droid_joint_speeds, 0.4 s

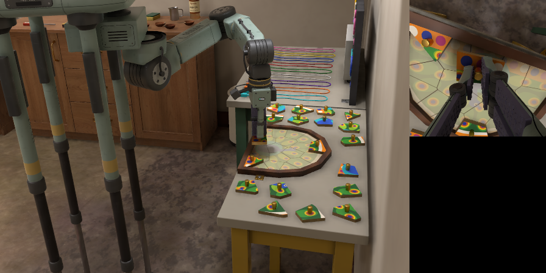R joints -52 101 82 133 -104 -88 -85, 558 -95 74, 0 -1 -100, -7 100 -1, 10. Torso joints 611. Base. Camera 447 -1404 707, -4 90 -44, 100 2 -5

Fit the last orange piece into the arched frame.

[-0.61, -0.11, -0.01, -0.09, 0.09, -0.10, 0.81, 1.00, 0.000, 0.000, 0.000, 0.000]
